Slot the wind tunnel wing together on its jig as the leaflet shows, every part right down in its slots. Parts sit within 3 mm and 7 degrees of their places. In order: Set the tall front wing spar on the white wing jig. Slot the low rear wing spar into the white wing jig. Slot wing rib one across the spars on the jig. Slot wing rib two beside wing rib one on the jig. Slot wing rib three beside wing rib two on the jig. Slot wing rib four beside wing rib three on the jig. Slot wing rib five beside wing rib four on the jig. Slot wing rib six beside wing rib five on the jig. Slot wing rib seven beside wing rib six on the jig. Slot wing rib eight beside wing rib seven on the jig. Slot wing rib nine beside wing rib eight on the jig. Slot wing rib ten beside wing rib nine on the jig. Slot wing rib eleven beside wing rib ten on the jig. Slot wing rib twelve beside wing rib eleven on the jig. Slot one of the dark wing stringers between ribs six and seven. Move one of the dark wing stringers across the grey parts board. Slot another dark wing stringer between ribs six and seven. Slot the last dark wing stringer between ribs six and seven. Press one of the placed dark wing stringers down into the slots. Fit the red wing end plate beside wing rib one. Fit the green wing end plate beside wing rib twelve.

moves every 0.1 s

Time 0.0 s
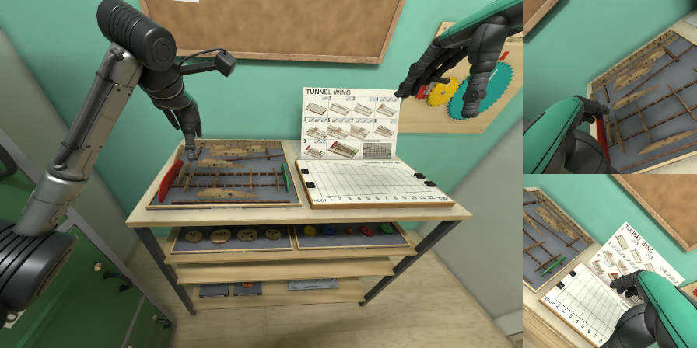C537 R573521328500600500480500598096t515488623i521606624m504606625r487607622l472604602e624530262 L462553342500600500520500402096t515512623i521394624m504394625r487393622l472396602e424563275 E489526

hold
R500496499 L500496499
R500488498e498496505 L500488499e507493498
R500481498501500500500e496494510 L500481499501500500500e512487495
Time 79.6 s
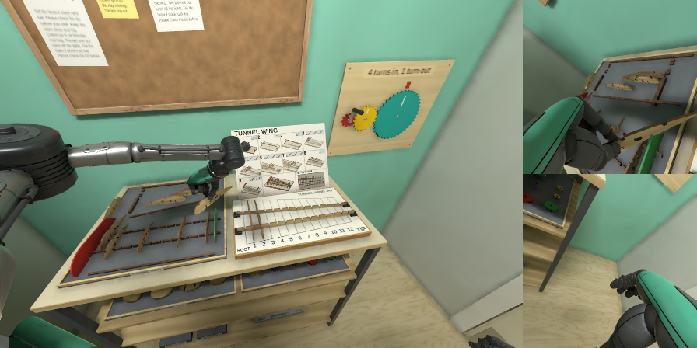C535 R623650264500600500525500597096t515488623i521606624m504606625r487607622l472604602e621543180 L454600357490599497591508460000t515461624i516447626m507456565r490458558l479459552e416535305 E515530

L551499496499480501500e563483520
L550499497499480501500e565484514
L550499497499480501500e566488508
L550499497499480500500e563499504
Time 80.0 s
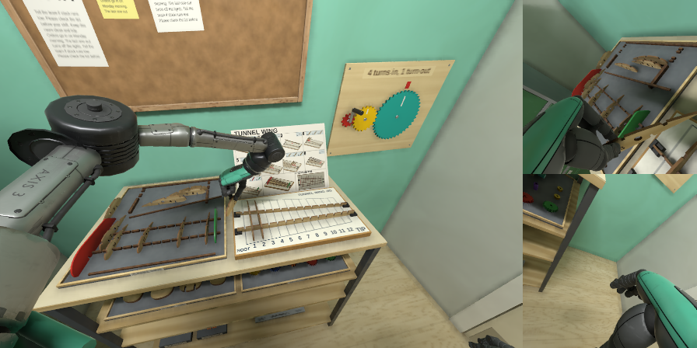C535 R623651264500600500525500597096t515488623i521606624m504606625r487607622l472604602e621543180 L477600356489599492599510491000t515461624i516447626m507456565r490458558l479459552e442529312 E515530

L551500497499480500500e564506499
L550501497499480500500e562515495
L545508497499483500500e556523491
L534524497499487500500e547534490
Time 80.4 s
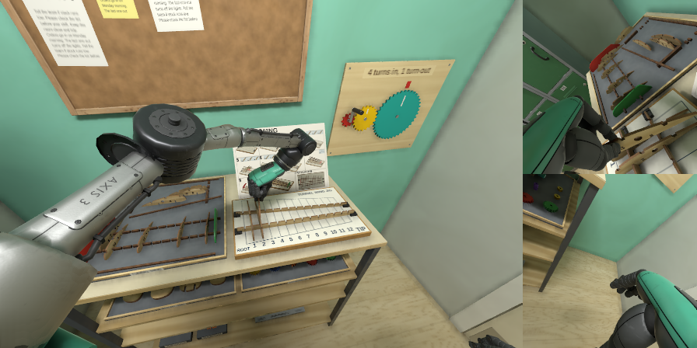C535 R623650264500600500525500597096t515488623i521606624m504606625r487607622l472604602e621543180 L498601354491599487598511519000t515461624i516447626m507456565r490458558l479459552e468534311 E515530

L520531499500492500500
L508530500
L501520501
L499510500
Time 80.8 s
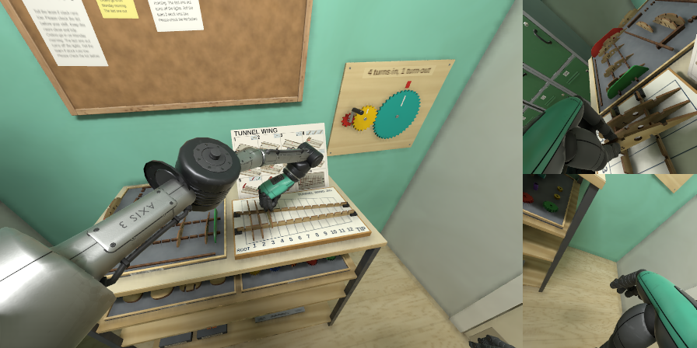C535 R623650264500600500525500597096t515488623i521606624m504606625r487607622l472604602e621543180 L503613354492599486596512526000t515461624i516447626m507456565r490458558l479459552e477545308 E515530

hold
hold
hold
L500500500
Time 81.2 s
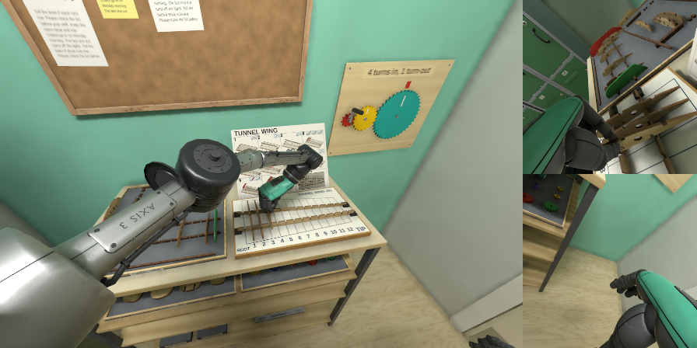C535 R623650264500600500525500597096t515488623i521606624m504606625r487607622l472604602e621543180 L503613354492599487596511525000t515461624i516447626m507456565r490458558l479459552e477545308 E515530

L500503500500499501500
L500505500501499502500
L500506500
L499505500e498507500
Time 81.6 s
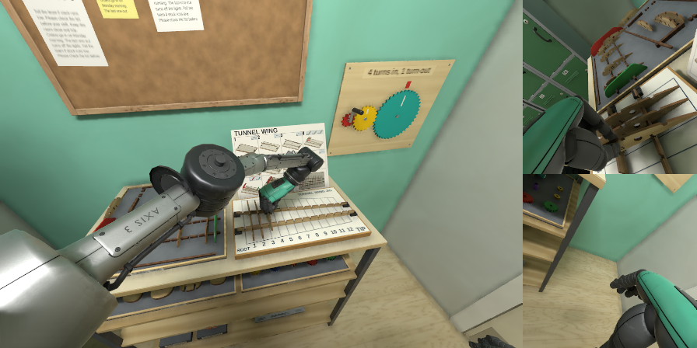C535 R623650264500600500525500597096t515488623i521606624m504606625r487607622l472604602e621543180 L503615354490599487596513526000t515461624i516447626m507456565r490458558l479459552e479547307 E515530

L499505499502500500500e494505503
L499505498504499500500
L500505497505500501500
L501504497505500501500
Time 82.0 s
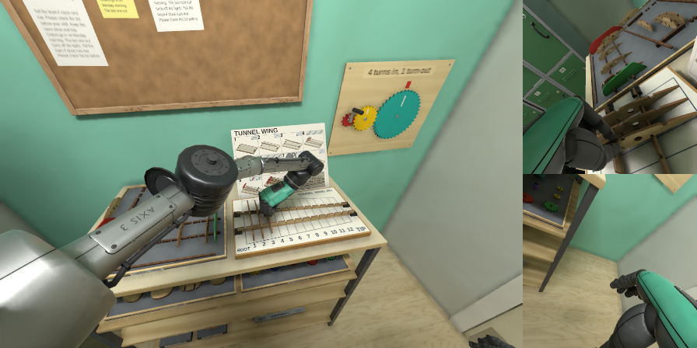C535 R623650264500600500525500597096t515488623i521606624m504606625r487607622l472604602e621543180 L503618353489599492595512527000t515461624i516447626m507456565r490458558l479459552e476548308 E515530

L501504498504500501500
L500504499503500500500
L500505499502500500500
L500504500
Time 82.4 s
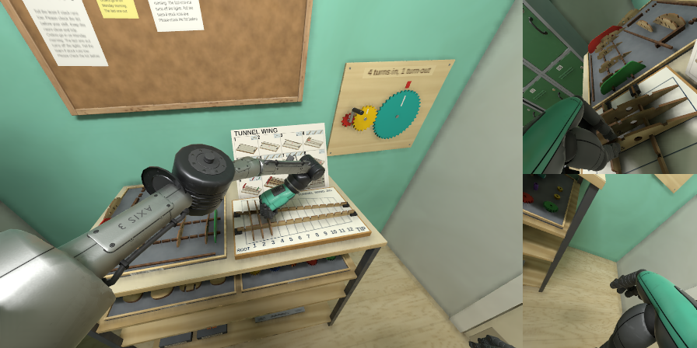C535 R623650264500600500525500597096t515488623i521606624m504606625r487607622l472604602e621543180 L503619353489599497595512528000t515461624i516447626m507456565r490458558l479459552e475548309 E515530

L500505500
hold
L500502500
hold
hold
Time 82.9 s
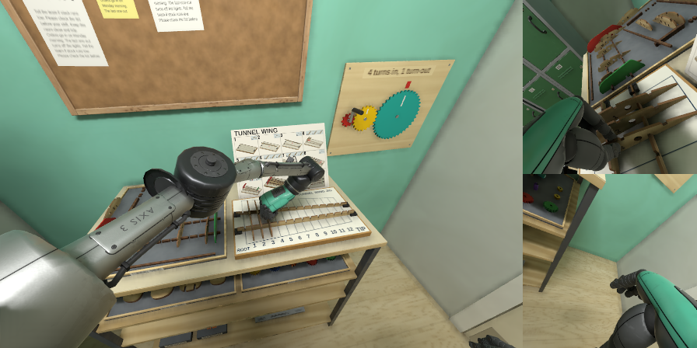C535 R623650264500600500525500597096t515488623i521606624m504606625r487607622l472604602e621543180 L503621353489599497595512528000t515461624i516447626m507456565r490458558l479459552e475549309 E515530

Lt501495499i501506498
Lt500498499i500502499
Lt500501500i500499500
Lt500501500i500499500
Lt500502500i500498500
Lt500503500i500498500
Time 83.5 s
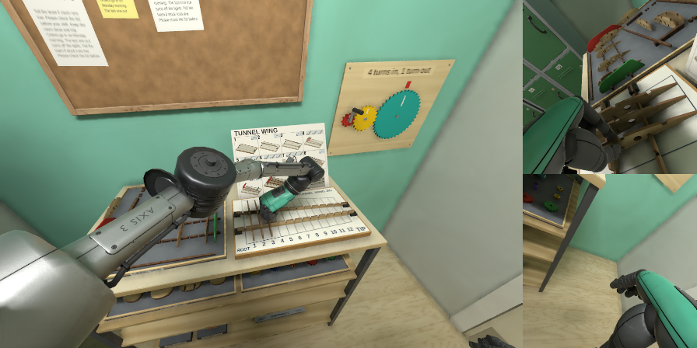C535 R623650264500600500525500597096t515488623i521606624m504606625r487607622l472604602e621543180 L503621353489599497595512528000t515463624i516445626m507456565r490458558l479459552e475549308 E515530

Lt500506500i499493500m500500501r500500501l500500501
Lt500504500i499494500m500499503r500502503l501502502
Lt500502500i499496500m500500504r501503504l501502503
Lm500500504r500501505l501502503
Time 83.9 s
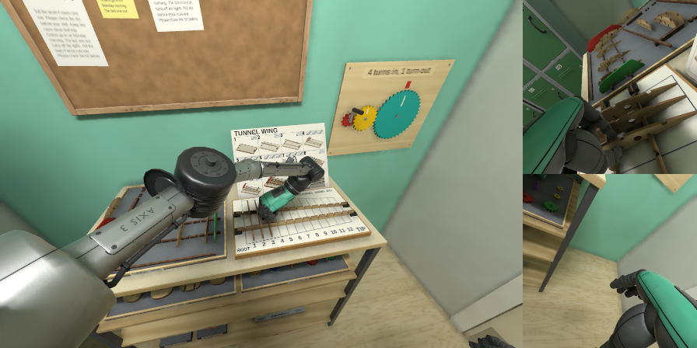C535 R623650264500600500525500597096t515488623i521606624m504606625r487607622l472604602e621543180 L503621353489599497595512528005t515467624i515439626m507456568r490461561l479461555e475549308 E515530

Lm499500504r500500504l500499504
Lr500499504l500499503
Li500501499r500500502l500499503
L501500500m500500502r500500502
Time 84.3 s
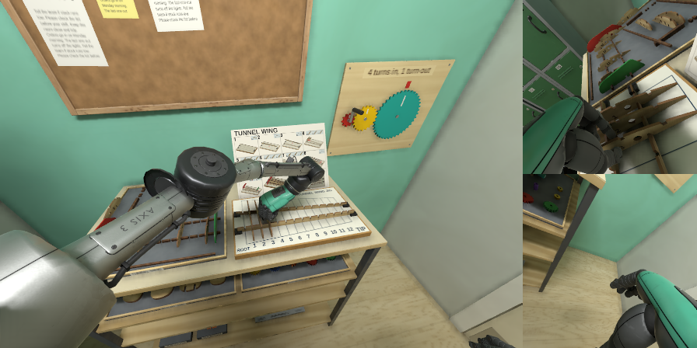C535 R623650264500600500525500597096t515488623i521606624m504606625r487607622l472604602e621543180 L503621353489599497595512528005t515467624i515440626m506455571r490460565l479461559e475549308 E515530

L501498500
L501488500
L500476500m500501501
L500462500
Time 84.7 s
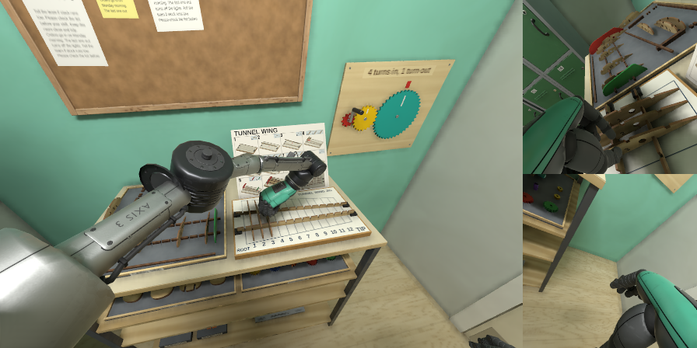C535 R623650264500600500525500597096t515488623i521606624m504606625r487607622l472604602e621543180 L504614353489599497595512528004t515467624i516440625m506456573r490460566l479461560e474546309 E515530

L499453500m500501501e494466502
L499449500m500500501e499457498
L499451499e502458495
L500460499e504468494
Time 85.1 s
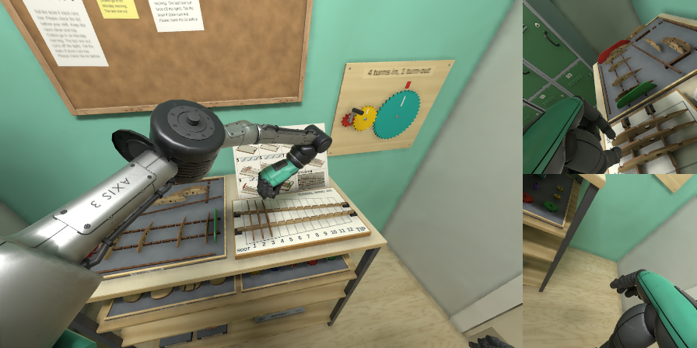C535 R623651264500600500525500597096t515488623i521606624m504606625r487607622l472604602e621543180 L504594353489599497595511528004t515467624i516440625m506456574r490460566l479461560e473531309 E515530

L500471500e505478493
L500486500
hold
hold
hold
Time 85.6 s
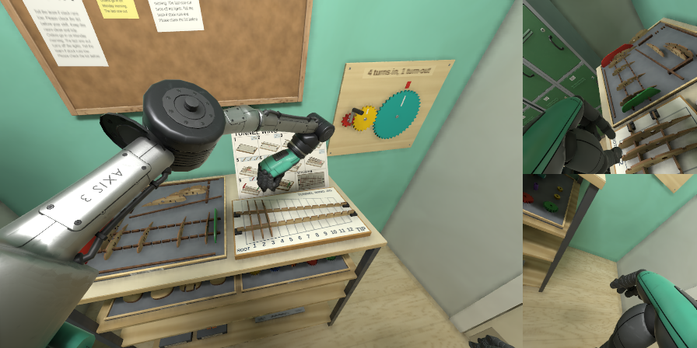C535 R623650264500600500525500597096t515488623i521606624m504606625r487607622l472604602e621543180 L504589353489599496595512528004t515467624i516440625m506456574r490460566l479461560e474525307 E515530

R500502500 L500502500
R500509499e500507502 L500509500e500508502
R500517499e500516502 L500518501500500501500e499516505
R499525500499500500500e499524501 L500527501e497524508
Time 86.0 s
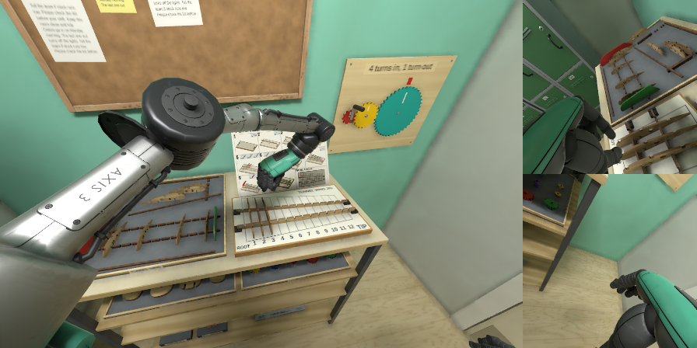C535 R623651262500600500525500597096t515488623i521606624m504606625r487607622l472604602e621543180 L503590352489599496595512528004t515467624i516440625m506456574r490460566l479461560e474525307 E515530

R500528501e499528501 L500528501e496524508
R500529500e498529500 L500529501e495524509
R500526499e498527499 L499525500e495522509
R500522500e497523499 L499521499e494520509
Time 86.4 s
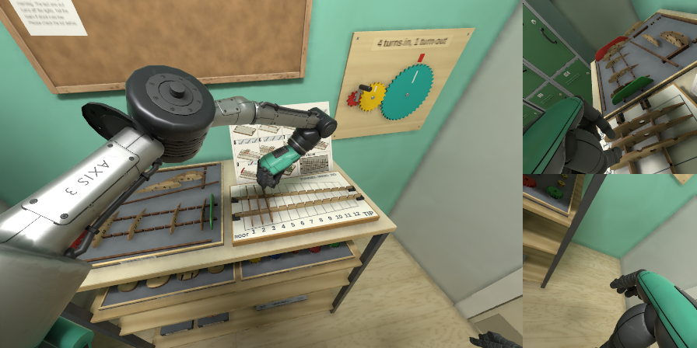C538 R622651258500600499525501597096t515488623i521606624m504606625r487607622l472604602e619542175 L502590348488599496595512528004t515467624i516440625m506456574r490460566l479461560e470523306 E515530

R500517500e497518499 L499515499e493516508
R500508501501500500500e497511497 Le495509506
hold
L500497499
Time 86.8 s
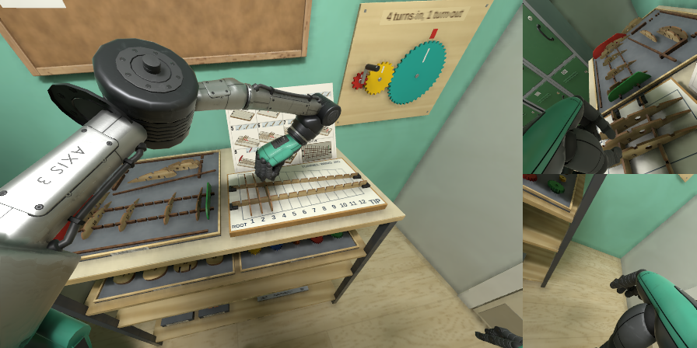C540 R621647255500600500525500597096t515488623i521606624m504606625r487607622l472604602e617539170 L501585344488599497595512528004t515467624i516440625m506456574r490460566l479461560e467519304 E515530

R500499499
R500500500
L500501501
L494501503500503500500
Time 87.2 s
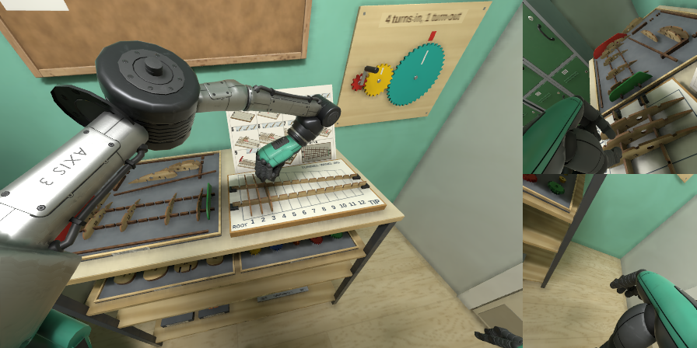C539 R621647255500600500525500597096t515488623i521606624m504606625r487607622l472604602e617540171 L501586344488599496595512528004t515467624i516440625m506456574r490460566l479461560e467520304 E515530

L485500505500507499500
L473500508500511499500
L464499510500515500500
L458500513500518500500
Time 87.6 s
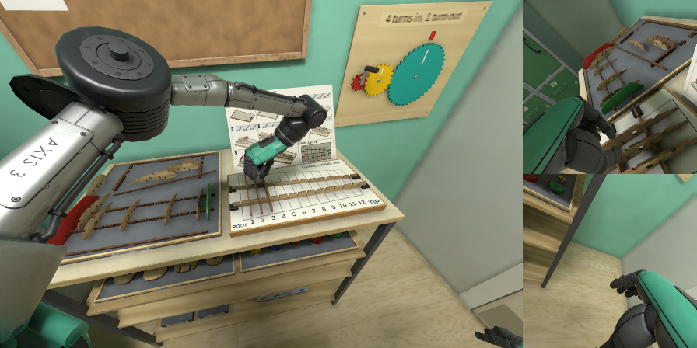C539 R621647255500600500525500597096t515488623i521606624m504606625r487607622l472604602e617540171 L492586347489599498598512514004t515467624i516440625m506456574r490460566l479461560e457516305 E515530

L456500514500520500500e460483497
L455500514500520500500
L455499513500520501500
L455499513500519500500
